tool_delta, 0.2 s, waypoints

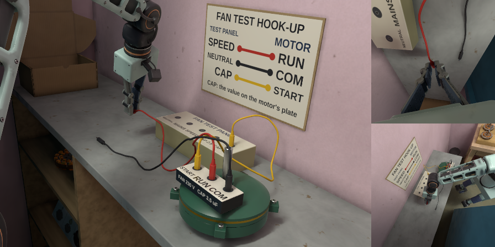R -130 329 924, -13 91 40, -61 24 -75, 11. Base. Camera 429, 2 38 93, 100 -5 0

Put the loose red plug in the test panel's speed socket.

R514493482501512487490 B500500500
